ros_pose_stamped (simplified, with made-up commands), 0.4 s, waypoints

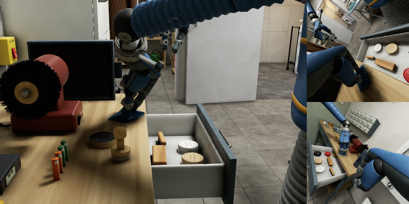R 627 -292 1057, 19 17 -97, 74 62 26, 18, tips 26 44 198, 28 106 200, 11 70 119, -19 65 106. L 789 81 916, 35 -22 -91, 52 85 0, 3, tips 26 -54 198, 29 -96 200, 11 -70 120, -19 -64 107. Camera 771 1113 1241, -5 -96 -29, -100 5 0
right_pose: {position: {x: 0.6270, y: -0.2921, z: 1.0573}, orientation: {x: 0.419, y: 0.899, z: 0.118, w: 0.053}}
right_gripper: {position: 0.0179}
right_thumb: {thumb_x: 0.0261, thumb_y: 0.0442, thumb_z: 0.1977}
right_index: {index_x: 0.0281, index_y: 0.1055, index_z: 0.2001}
right_middle: {middle_x: 0.0108, middle_y: 0.0705, middle_z: 0.1193}
right_ring: {ring_x: -0.0186, ring_y: 0.0647, ring_z: 0.1063}
left_pose: {position: {x: 0.7888, y: 0.0813, z: 0.9165}, orientation: {x: 0.265, y: 0.941, z: -0.059, w: 0.203}}
left_gripper: {position: 0.0031}
left_thumb: {thumb_x: 0.0265, thumb_y: -0.0537, thumb_z: 0.1980}
left_index: {index_x: 0.0293, index_y: -0.0958, index_z: 0.2003}
left_middle: {middle_x: 0.0108, middle_y: -0.0697, middle_z: 0.1198}
left_ring: {ring_x: -0.0185, ring_y: -0.0644, ring_z: 0.1067}

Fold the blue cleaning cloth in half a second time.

right_pose: {position: {x: 0.6269, y: -0.2924, z: 1.0569}, orientation: {x: 0.419, y: 0.899, z: 0.118, w: 0.053}}
right_gripper: {position: 0.0181}
right_thumb: {thumb_x: 0.0262, thumb_y: 0.0440, thumb_z: 0.1978}
right_index: {index_x: 0.0279, index_y: 0.1059, index_z: 0.2001}
right_middle: {middle_x: 0.0108, middle_y: 0.0703, middle_z: 0.1193}
right_ring: {ring_x: -0.0186, ring_y: 0.0647, ring_z: 0.1064}
left_pose: {position: {x: 0.7898, y: 0.0804, z: 0.9052}, orientation: {x: 0.233, y: 0.951, z: -0.049, w: 0.199}}
left_gripper: {position: 0.0033}
left_thumb: {thumb_x: 0.0266, thumb_y: -0.0535, thumb_z: 0.1980}
left_index: {index_x: 0.0293, index_y: -0.0959, index_z: 0.2003}
left_middle: {middle_x: 0.0108, middle_y: -0.0697, middle_z: 0.1200}
left_ring: {ring_x: -0.0185, ring_y: -0.0644, ring_z: 0.1068}
